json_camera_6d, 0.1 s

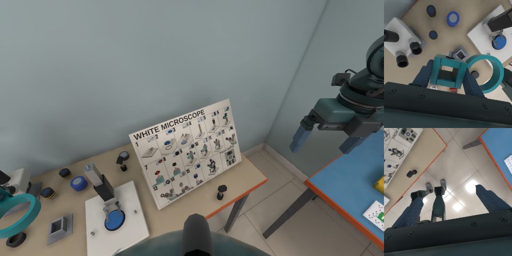R 305 46 372, -1 75 66, 100 2 -1, 110. L -512 163 392, 9 59 80, 91 28 -31, 56. Base. Camera 611, 0 -75 -66
{"right": {"position": [0.305, 0.046, 0.372], "rotation": [0.023, -0.664, 0.748, 1.000, 0.020, -0.013], "gripper": 0.110}, "left": {"position": [-0.512, 0.163, 0.392], "rotation": [0.412, -0.755, 0.510, 0.907, 0.284, -0.311], "gripper": 0.056}, "base": [0.000, 0.000, 0.000]}

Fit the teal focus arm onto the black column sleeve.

{"right": {"position": [0.305, 0.046, 0.372], "rotation": [0.023, -0.664, 0.748, 1.000, 0.020, -0.013], "gripper": 0.110}, "left": {"position": [-0.459, 0.128, 0.390], "rotation": [0.548, -0.705, 0.451, 0.825, 0.365, -0.432], "gripper": 0.046}, "base": [0.000, 0.000, 0.000]}
